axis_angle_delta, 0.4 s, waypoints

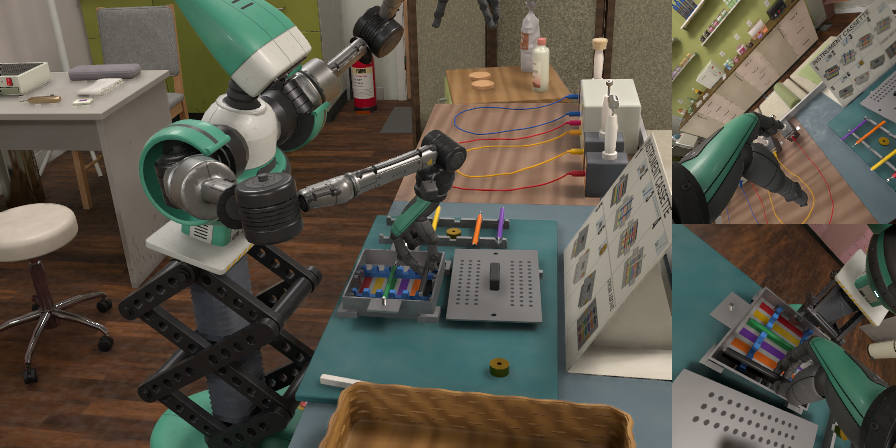R 508 -135 60, 32 4 -95, -94 -11 -32, 5, tips 15 36 125, 24 55 126, 6 56 125, -10 41 58, -21 41 53. L 480 280 410, 0 0 -100, -100 0 0, 96, tips 15 12 123, 21 -106 124, 4 -106 125, -13 -107 122, -28 -104 102. Base. Camera 893 -1366 765, -37 82 -43, 92 38 -8

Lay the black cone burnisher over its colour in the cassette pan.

right position: 0.1 0.0 -1.1; rotation: -0.06 0.00 -1.00 1.9; gripper: 0.0; thumb: 0.2 0.9 -0.3; index: -0.1 -0.4 -0.1; middle: 0.0 -0.3 -0.1; ring: 0.1 0.0 0.0; little: 0.1 0.0 0.0
left position: 0.0 0.0 0.0
base: 0.0 0.0 0.0
